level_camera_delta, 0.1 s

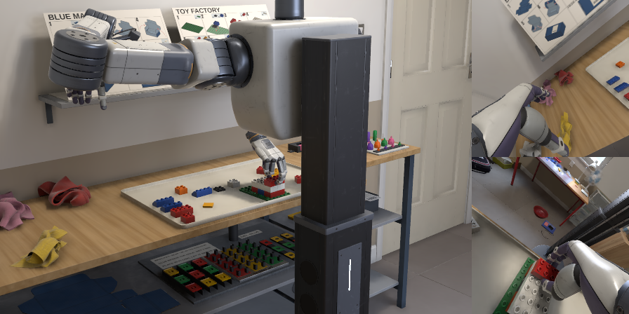R 112 592 1833, 2 100 2, 64 1 -77, 25, tips 15 27 124, 23 67 125, 6 67 125, -10 42 56, -22 42 51. L -374 261 1494, 0 100 0, 59 0 -81, 96, tips 15 12 123, 21 -106 124, 4 -106 125, -13 -107 122, -28 -104 102. Base. Camera 658, -1 27 96, 100 3 0

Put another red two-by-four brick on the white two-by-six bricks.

R500516501499500499486t504532487i498483494m499483493r500500500l501499500 L499501504500500500500 B500500500
